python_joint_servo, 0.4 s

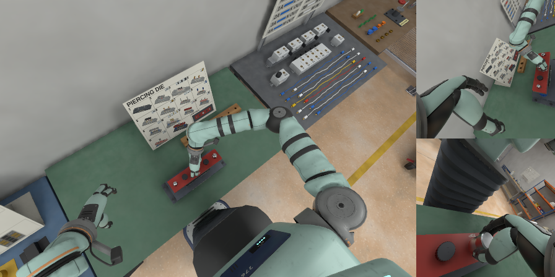R joints 70 38 -85 84 139 -75 -66, 382 -55 1002, 0 -1 -100, -69 72 -1, 27, tips 13 19 104, 20 58 105, 6 58 105. L joints 73 92 -50 131 114 -76 54, 380 225 1290, 0 0 -100, -87 50 0, 66, tips 12 0 104, 20 -79 105, 5 -79 105. Torso joints 417. Base. Camera 244 64 1844, 24 -27 -93, -60 -80 8
right.servo_j([1.221, 0.655, -1.481, 1.471, 2.433, -1.316, -1.156])
right.gripper.move(0.027)
right.move_thumb(0.013, 0.019, 0.104)
right.move_index(0.020, 0.058, 0.105)
right.move_middle(0.006, 0.058, 0.105)
left.servo_j([1.278, 1.609, -0.865, 2.287, 1.994, -1.320, 0.939])
left.gripper.move(0.066)
left.move_thumb(0.012, 0.000, 0.104)
left.move_index(0.020, -0.079, 0.105)
left.move_middle(0.005, -0.079, 0.105)
torso.move(0.417)
base.move(0.000, 0.000, 0.000)

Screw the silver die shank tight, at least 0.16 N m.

right.servo_j([1.208, 0.683, -1.477, 1.504, 2.400, -1.243, -1.115])
right.gripper.move(0.031)
right.move_thumb(0.013, 0.017, 0.104)
right.move_index(0.020, 0.060, 0.105)
right.move_middle(0.006, 0.061, 0.106)
left.servo_j([1.276, 1.607, -0.867, 2.282, 1.992, -1.320, 0.936])
